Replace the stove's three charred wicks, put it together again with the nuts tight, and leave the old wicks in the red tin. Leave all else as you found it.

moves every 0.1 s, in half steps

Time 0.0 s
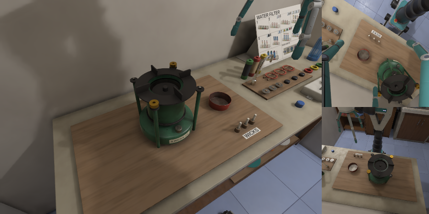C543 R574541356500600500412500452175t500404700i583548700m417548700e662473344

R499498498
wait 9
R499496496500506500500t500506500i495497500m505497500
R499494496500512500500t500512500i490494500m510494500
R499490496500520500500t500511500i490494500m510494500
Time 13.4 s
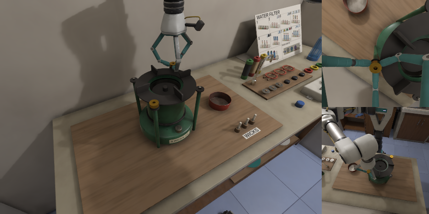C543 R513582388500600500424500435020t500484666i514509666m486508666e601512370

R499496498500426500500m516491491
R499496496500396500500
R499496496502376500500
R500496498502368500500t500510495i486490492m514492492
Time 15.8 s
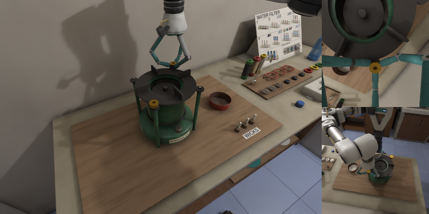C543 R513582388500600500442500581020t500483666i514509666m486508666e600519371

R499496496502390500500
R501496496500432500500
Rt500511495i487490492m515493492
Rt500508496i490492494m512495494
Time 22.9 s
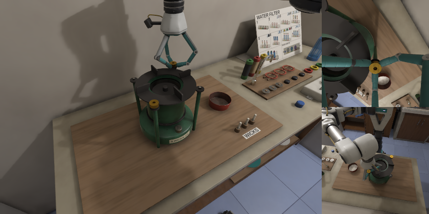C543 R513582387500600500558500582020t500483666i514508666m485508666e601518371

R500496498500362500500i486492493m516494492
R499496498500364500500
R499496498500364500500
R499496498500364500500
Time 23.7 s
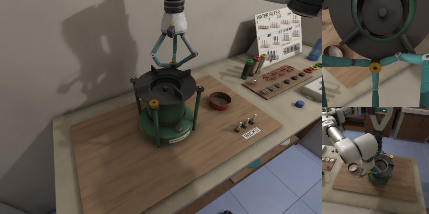C543 R513581388499600500419499558020t500483666i515508667m486508666e600520371

hold
hold
R499496496500500498500
Rt500508496i489495494m511495494
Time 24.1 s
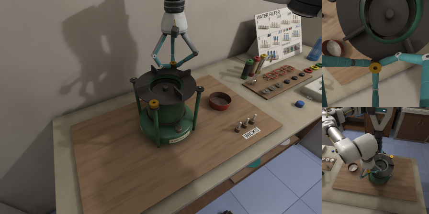C543 R513581388499600500414499552020t500483666i515508667m486508666e601520371

R499496496500502498500t500503499i496498498m504498498
R499496498500506500500t500499500i500500501m500500501
R499496498500514500500t500499500i501500500m499500500
R499498498500524500500t500498499i501501499m499501499
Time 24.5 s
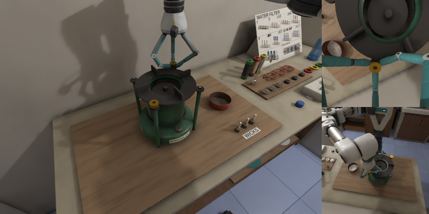C543 R513581388499600500416499555024t500481666i516508668m485509667e600520371

R501498496500550500500t500498499i501501499m499501499e500494500
R501498496500576500500t500498500i502502500m498501500
R501498496500604500500m498501500
R499498498500622500500t500501500
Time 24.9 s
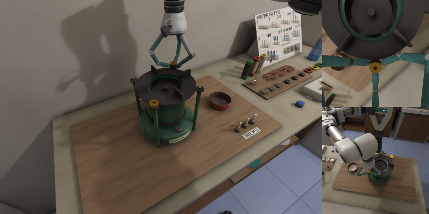C543 R513581387499600500444500583029t500479666i518510667m483510667e601519371

R499498498500632500500t500500501i501501500m498501500
R499498498500636500500t500499501i501501500m498501501
R499496496500636500500
R499496496500638500500
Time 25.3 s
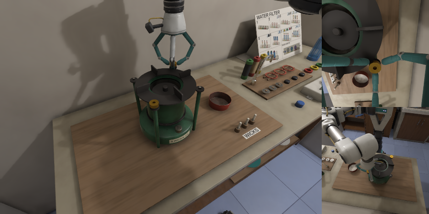C543 R513581388500600500520500598032t500478667i519511667m481511667e600518371

R499496496500638500500t500499500
R499498496500638500500e500492498
R500498498500636500500
R500498498500636500500
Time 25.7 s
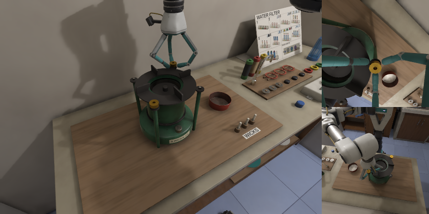C543 R513581388500600500585500552032t500477667i520511667m481511667e600516371

R499498498500636500500
R499498498500638500500
R499498496500638500500
R501498496500638500500
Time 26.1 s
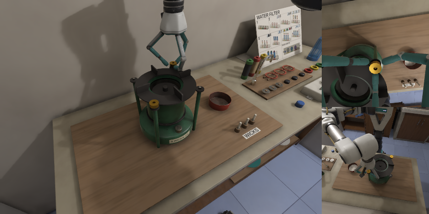C543 R513581388500600500596500473032t500477667i520511667m481511667e600516371

R501498496500638500500
R500498498500638500500
R499498498500636500500e500492498
R499498498500636500500
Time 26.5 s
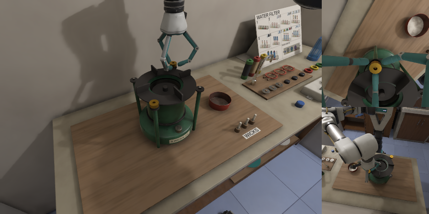C543 R513581388500600500546500411032t500477667i520511667m481511667e601515370

R499498496500636500500
R499496496500638500500
R499496496500638500500
R499496498500638500500
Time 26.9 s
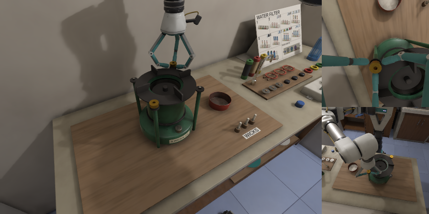C543 R513581387499600500466500406032t500477667i520511667m481511667e601513370

R499498498500638500500
R500498498498638500500e499490498
R501498496498636500500
R499498498500630500500
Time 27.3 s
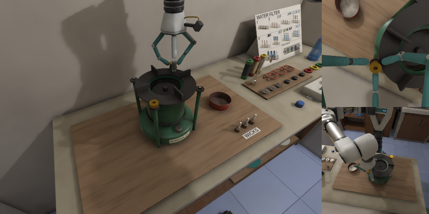C543 R513581388500600500408500461032t500477667i520511667m481511667e601511370

R499498498500592500500
R499498496500548500500
hold
hold
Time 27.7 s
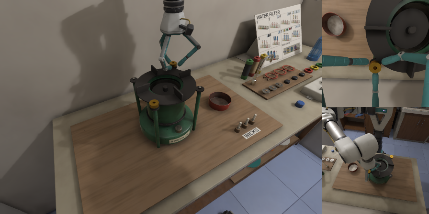C543 R513581387500600500400500501032t500477667i520511667m481511667e601510369

R500498498
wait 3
R500498498
hold
hold
R499498498500498500500t500504500i496498500m504498500
R499498498500494500500
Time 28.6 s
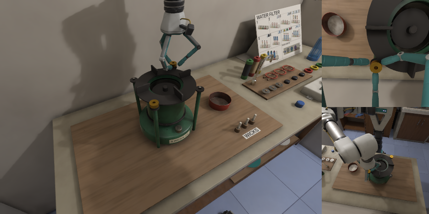C543 R513581388500600500400500500028t500480667i518510667m483510667e601510369

R499498498500488500500t500504500i496498500m504498500
R500498498500476500500t500504500i501500500m504497500
R500498498502452500500t500499500m504497500
R500498498502424500500t500502499i496497498m503499498
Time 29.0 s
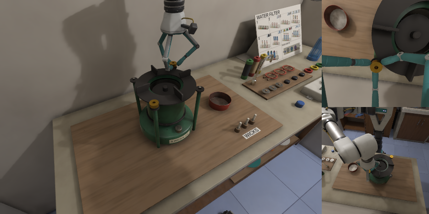C543 R513581388499600500402499481024t500481667i518511668m486508668e601510369

R499498496500396500500t500506496i490494495m507496495
R499496494500378500500t500510495i486492493m511495493
R499496496500368500500t500507496i489493494
R501496496502364500500m511497495
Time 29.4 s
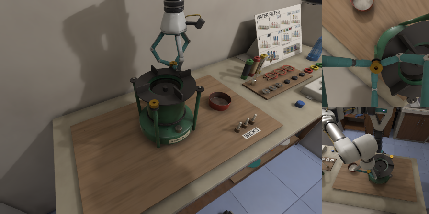C543 R513581388500600499439499421021t500484666i516511667m485506667e601512370

R501496496502362500500t500507496i488491493m513496494
R501496496502362500500t500508495i487490492m514495492
R501496496502362500500t500510495i486490492m516495492
R501496496502364500500e502504500
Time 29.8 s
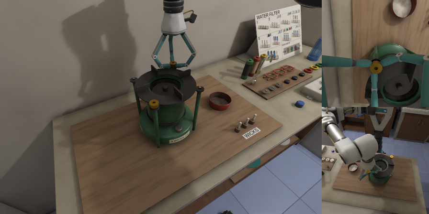C543 R513581388500600500516500401020t500485665i515510667m485506666e601514370

R503496497502364500500t500509495
R502496499502364500500
R502496499500362500500
R502496499500362500500
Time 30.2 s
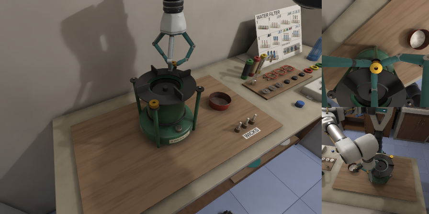C543 R513581387500600500583500444020t500485665i515510667m485506666e600515370

R502496499500362500500
R502496500501364502500
R502496500501364502500
R501496502501364502500i486490491m517496491
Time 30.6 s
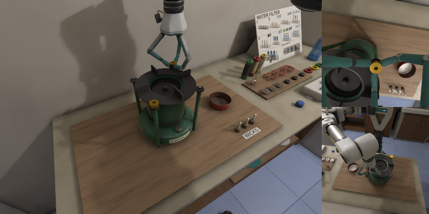C543 R513581387500600500597500523020t500484665i515510667m485506666e601517371

R501496502500362500500
R501496502500362500500
R501496502500362500500
R500496502500364500500
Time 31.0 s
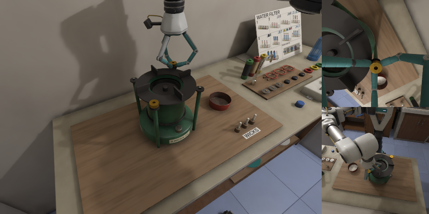C543 R513581387500600500549500587020t500484665i515509667m485506666e601518371

R500494502500364500500m517497492
R498494501500364500500
R498496501500362500500e496500499
R498496501500362500500
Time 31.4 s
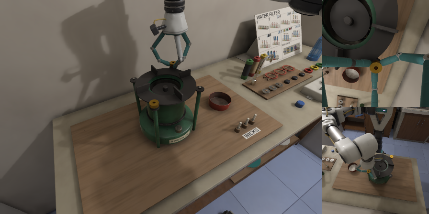C543 R513581387500600500470500595020t500484665i516509667m486506666e601519371

R498494500500362500500
R496494499500370500500
R496496499500408500500
hold
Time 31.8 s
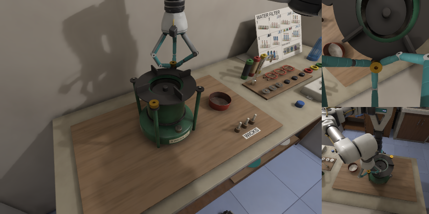C543 R513581388500600500417500555020t500484665i517509667m486506666e601519371

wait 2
Ri484492491m515497493
Rt500507497i487494494m512498495
R497496497500502500500t500502499i495498499m504499499
R497496497500506500500t500499500i500499500m500500501
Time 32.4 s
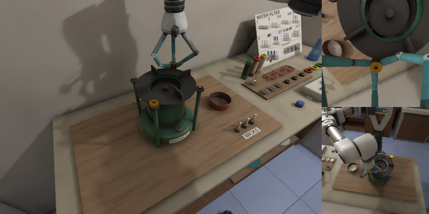C543 R513581388500600500415500553022t500483666i517509668m486506667e600519371

R497496497500514500500i501500500m499501500
R499496496500524500500t500499499i501501499m499501499
R499498496500550500500t500498499i501501499m499501499
R499498496500576498500t500497499i502502499m498502499
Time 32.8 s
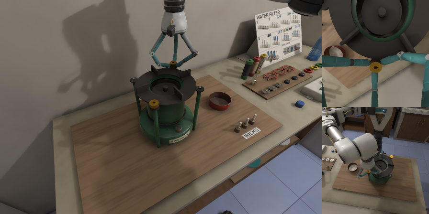C543 R513581388499600500427500568027t500480665i519510667m484508666e601519371

R499498498500604498500t500498500i502501500
R499496498500622500500i501500500m497502500
R499498498500632500500t500499502i500500501m498502501
R501498496500636500500
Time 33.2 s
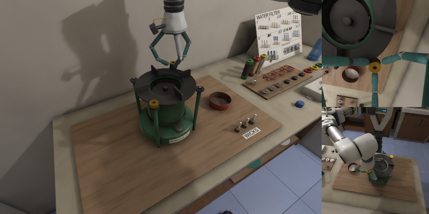C543 R513581388500600500490500599032t500478667i520511667m481510667e600519371

R501498496500638500500m499502501
R499498496500638500500e502490499
R500496498500638500500
R499496498500636500500t500499500
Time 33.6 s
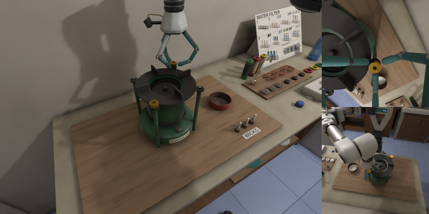C543 R513581388500600500566500575033t500478667i520511668m480511667e601517371

R500498498500636500500
R499498498500638500500
R499498496500638500500
R499498496500638500500
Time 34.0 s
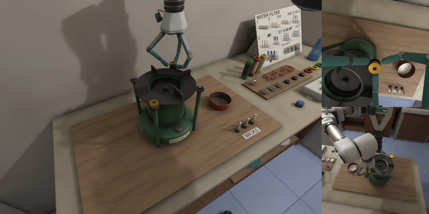C543 R513581388500600500600500503033t500477667i520511668m480512667e601516371

R499498496500636500500
R500498498500636500500
R500498498500638500500
R500498498500638500500
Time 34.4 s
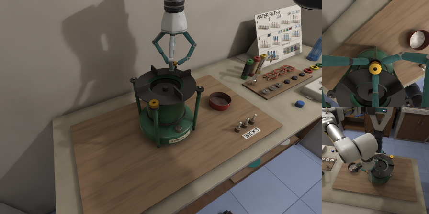C543 R513581388499600500570501429033t500477667i520511668m480512667e601515371

R499498496500638500500e499490498
R499498496500636500500
R499496496500636500500
R499496498500638500500
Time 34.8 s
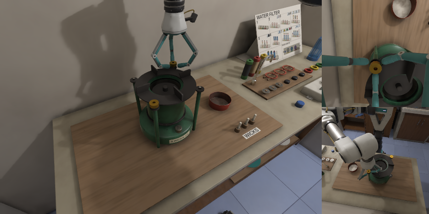C543 R513581388500600500496500400033t500477667i520511668m480512667e601513370

R499498498498638500500
R499498498498638500500
R499498498500636500500
R500498498500636500500
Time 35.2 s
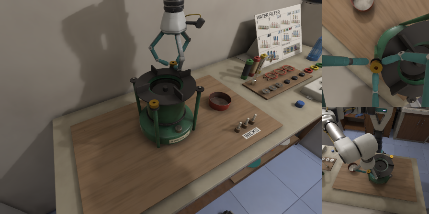C543 R513581388500600500424500435033t500477667i520511668m480512667e601512370

R501498496500638500500
R501498496500630500500e500488498
R499496496500592500500
R499496498500548500500
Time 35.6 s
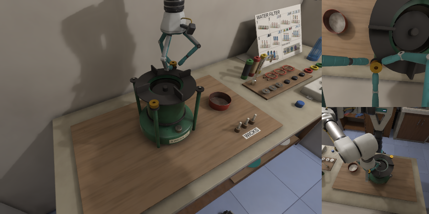C543 R513581388500600500400500498033t500477667i520511668m480512667e601510369

hold
hold
hold
R499498496500498500500t500502500i497499500m502499500
R499498496500494500500t500505500i495498500m504498500
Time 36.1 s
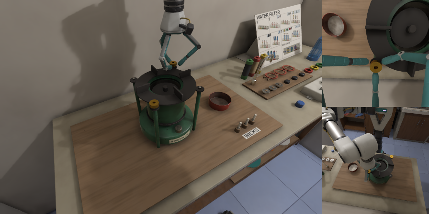C543 R513581388500600500400500501032t500477667i519511668m481511667e601510369

R501498496500486500500i495498500m504497500
R500498498500476500500t500505500i499500499m504497500
R500498498502450500500t500505500i500500499m504498500
R500498498502424500500t500501499i497497498m502499499
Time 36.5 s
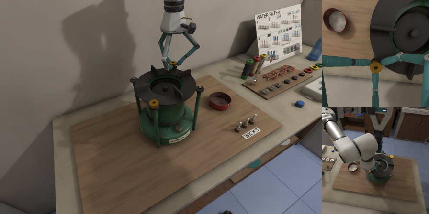C543 R513581388500600500401500487023t500483668i517511668m485508668e601510369

R499498496500396500500t500504497i491494496m506497496
R499498496500378500500t500508494i487492493m510494493
R499498498500368500500t500508495i489493494m511495494
R500496498502364500500i489492494
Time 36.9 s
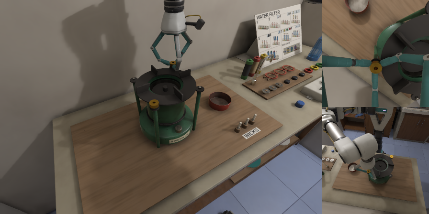C543 R513581388499600500431499428021t500484666i515510667m485508666e601512370

R500496498502364500500t500508495i488491493m513495493
R500496498502362500500t500510494i486490492m514494492
R500496498500362500500m515493492
R500496498500362500500t500510495
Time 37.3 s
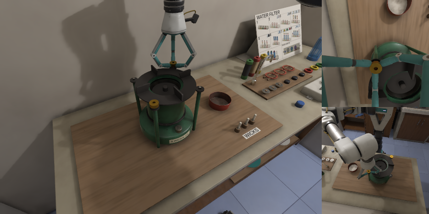C543 R513581388500600500506500400020t500484665i514510667m485508666e601514370

R500496498502362500500
R500496498502362500500
R500496498502364500500e502504500
R500496498500364500500
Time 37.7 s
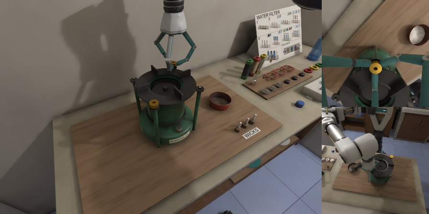C543 R513581388500600500577500436020t500484666i514509667m485508666e601515371

R500496498500362500500
R500496498500362500500m516494492
R500496498500362500500
R502496500501362502500
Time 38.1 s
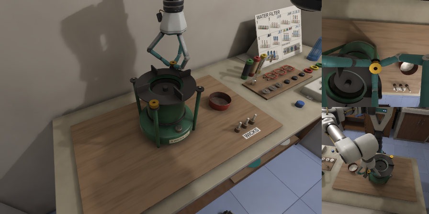C543 R513581387500600500599500513020t500484666i514509667m485508666e600516371

R502496500500362502500
R502496500500364500500
R500496500500364500500
R500496500500364500500
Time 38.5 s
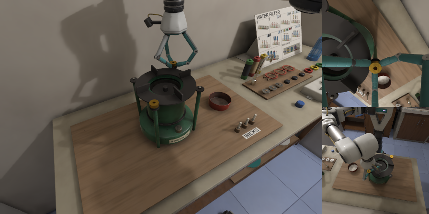C543 R513581387500600500558500581020t500483666i514509667m485507666e601518371

R500496500500362500500
R500496500500362500500
R500496500500362500500e498502500
R500496500500362500500
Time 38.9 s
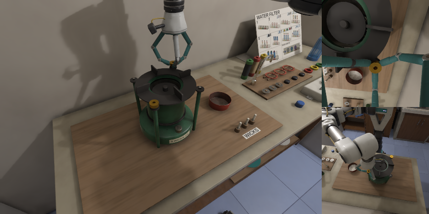C543 R513581387500600500480500598020t500483666i515508667m486507666e601519371

R498496500500364500500
R498496500500370500500
R499496498500408500500
hold
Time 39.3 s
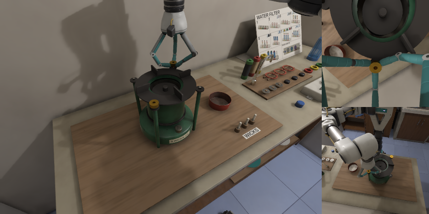C543 R513581388500600500419500558020t500483666i515508667m486508666e600519371

R499496498500484500500
hold
hold
hold
R499496498500504500500t500508495i489494494m511496494
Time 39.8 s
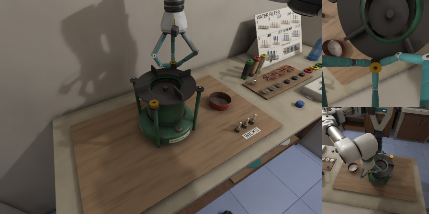C543 R513581388500600500415500552020t500483666i515508667m486508666e600519371

R499496498500506500500t500503498i496498498m504499498
R499496498500514500500t500499500i500500501m500500501
R499498498500524500500t500499500i501500500m499500500
R499498498500550500500t500499500i501501500m499501500
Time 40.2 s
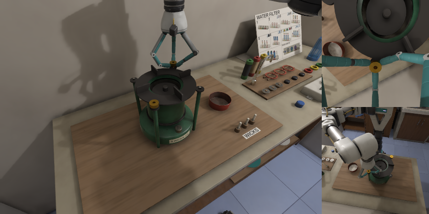C543 R513581388499600500419500558024t500481667i517508668m485508667e600519371

R499498498500576500500t500498499i501502499m498501499
R499498496500604500500t500497499i502502499m497502499
R499498496500622500500t500497500
R501498496500632500500t500499500m498501500
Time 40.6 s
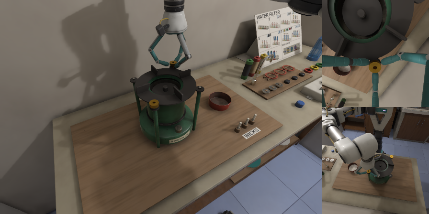C543 R513581388500600500461500592030t500478666i519511667m482510666e600519371

R500498498500636500500t500500501m498501501e502492499
R500498498500636500500t500500501i500501501
R499496498500638500500
R499496496500638500500
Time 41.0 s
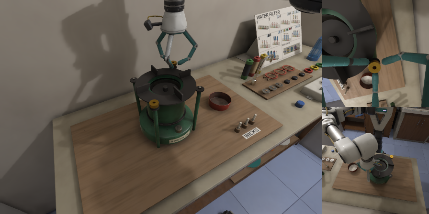C543 R513581388500600500540500592032t500478667i520512668m481511667e601517371

R499498496500638500500
R499498496500636500500
R499498496500636500500
R499498498500638500500
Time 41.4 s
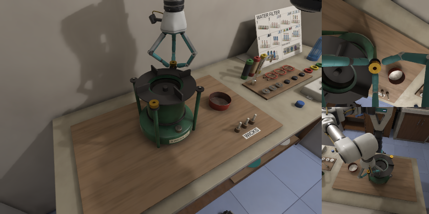C543 R513581388500600500594500533032t500478667i520512668m481511667e600517371

R500498498500638500500
R500498498500638500500e502494499
R501498496500636500500
R499496496500636500500
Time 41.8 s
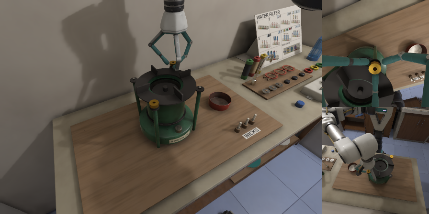C543 R513581388500600500588500453032t500478667i520512668m481511667e601515371

R499498496500638500500
R499498498500638500500
R499498498500638500500
R499498498500638500500e499490498
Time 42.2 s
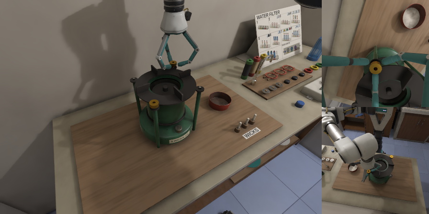C543 R513581388500600500526500403032t500478667i520512668m481511667e601514370

R499498496500638500500
R499498496500636500500
R499496496500636500500
R500496498500636500500
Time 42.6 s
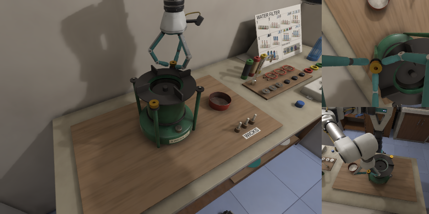C543 R513581388500600500447500415032t500478667i520512668m481511667e601512370

R500498498500638500500
R500498498500638500500
R499498496500630500500
R499496498500592500500
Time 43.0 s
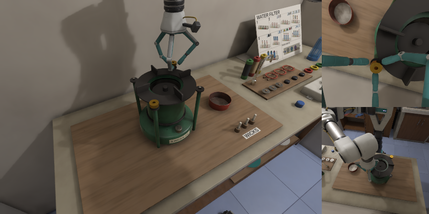C543 R513581388500600500402500480032t500478667i520512668m481511667e601511369

R499498498
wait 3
R499498496500500500500
hold
Rt500504501i496497500m504498501
